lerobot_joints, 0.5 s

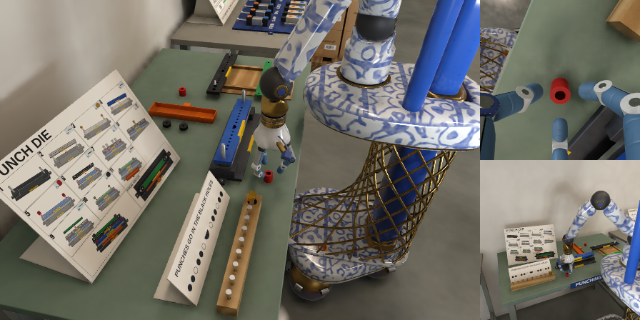R joints -77 42 -26 116 35 30 27, 294 342 867, 1 0 -100, 100 -1 1, 44, tips 0 -29 147, 27 15 146, -26 15 147. Torso joints 593. Base. Camera 227 1063 1530, 15 -73 -66, -98 -20 0
{"j1.pos": -77.1, "j2.pos": 41.7, "j3.pos": -25.9, "j4.pos": 115.5, "j5.pos": 34.7, "j6.pos": 30.0, "j7.pos": 26.8, "grip.pos": 31, "thumb_x.pos": 0.0, "thumb_y.pos": -28.9, "thumb_z.pos": 146.8, "index_x.pos": 26.7, "index_y.pos": 15.4, "index_z.pos": 146.3, "middle_x.pos": -25.7, "middle_y.pos": 14.9, "middle_z.pos": 146.8, "t1.pos": 592.5, "forward.pos": 0.0, "left.pos": 0.0, "turn_left.pos": 0.0}

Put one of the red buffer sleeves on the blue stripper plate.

{"j1.pos": -74.5, "j2.pos": 45.2, "j3.pos": -22.8, "j4.pos": 114.6, "j5.pos": 36.7, "j6.pos": 27.4, "j7.pos": 24.9, "grip.pos": 18, "thumb_x.pos": 0.0, "thumb_y.pos": -17.6, "thumb_z.pos": 146.9, "index_x.pos": 19.7, "index_y.pos": 11.8, "index_z.pos": 146.3, "middle_x.pos": -16.9, "middle_y.pos": 9.7, "middle_z.pos": 146.9, "t1.pos": 592.5, "forward.pos": 0.0, "left.pos": 0.0, "turn_left.pos": 0.0}
